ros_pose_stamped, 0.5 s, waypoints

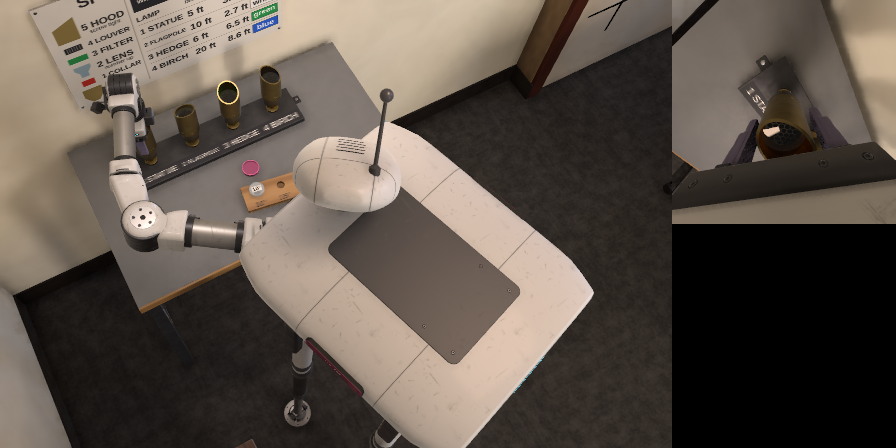R 811 54 131, 0 0 -100, 81 -58 0, 68. Base. Camera -163 439 1719, 25 -32 -91, -72 -69 5
pose: {position: {x: 0.8108, y: 0.0543, z: 0.1312}, orientation: {x: 0.890, y: 0.456, z: -0.002, w: 0.000}}
gripper: {position: 0.0683}
base: {forward: 0.0000, left: 0.0000, turn_left: 0.000}

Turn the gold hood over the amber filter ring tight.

pose: {position: {x: 0.8109, y: 0.0543, z: 0.1316}, orientation: {x: 0.736, y: 0.677, z: -0.002, w: -0.003}}
gripper: {position: 0.0503}
base: {forward: -0.0002, left: -0.0001, turn_left: 0.001}
